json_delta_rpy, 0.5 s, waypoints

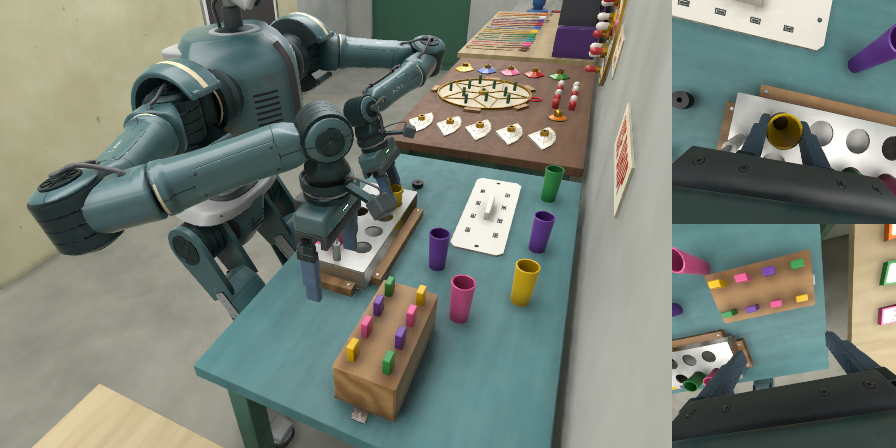R 400 -335 203, 0 1 -100, 1 -100 -1, 110. L 345 88 77, 38 0 -92, -1 -100 -1, 40. Base. Camera 645 -785 627, -38 73 -57, 90 43 -5

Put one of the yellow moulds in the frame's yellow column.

{"right": {"position": {"x": -0.3, "y": -0.6, "z": 0.3}}, "left": {"position": {"x": 0.0, "y": -0.1, "z": 1.0}, "rotation": {"roll": 0.0, "pitch": -0.1, "yaw": -0.1}, "grip": 0.47}, "base": {"forward": -0.3, "left": -0.3, "turn_left": 0.0}}
